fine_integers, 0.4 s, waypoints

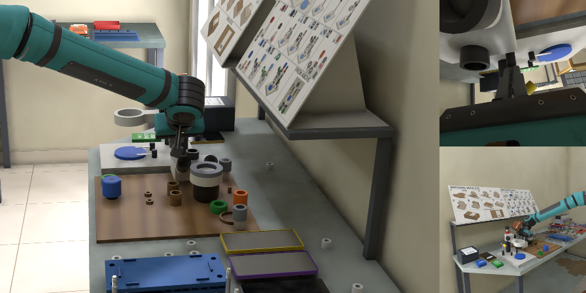R 715 139 78, 23 68 -70, -96 29 -3, 5. Camera 51 -1216 637, 47 81 -35, 87 -49 4
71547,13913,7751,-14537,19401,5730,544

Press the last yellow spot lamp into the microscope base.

71623,14108,6331,-14549,19420,5742,45
